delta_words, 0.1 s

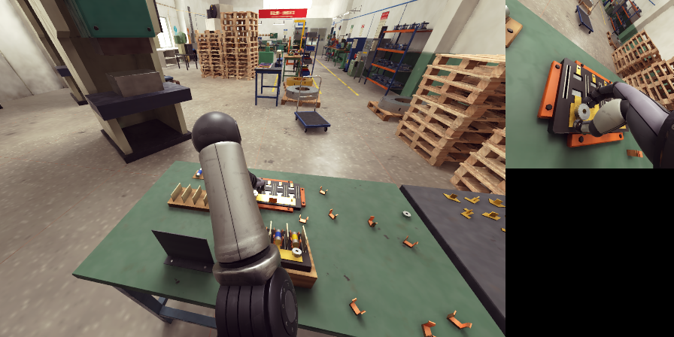R 12 564 537, 0 100 0, 68 0 73, 35, tips 12 16 104, 20 63 105, 5 63 105, -8 34 55. Base. Head -80 38. Camera 1457, 0 62 79, 100 0 0

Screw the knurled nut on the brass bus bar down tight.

R right 1 near 1 ccw 11 open 1t500500500i500500500m500499500r500500500
